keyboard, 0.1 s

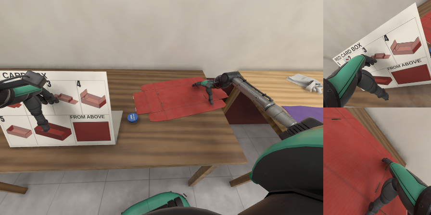R 272 502 555, 3 100 -1, -41 2 91, 96, tips 15 -36 106, 26 139 101, 4 149 107, -17 141 102, -31 125 83. L -347 316 248, 0 100 0, 34 0 -94, 96, tips 15 12 123, 21 -106 124, 4 -106 125, -13 -107 122, -28 -104 102. Base. Head -20 42. Camera 1306, 3 74 67, 100 -4 0

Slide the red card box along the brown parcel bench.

R> a14 f4
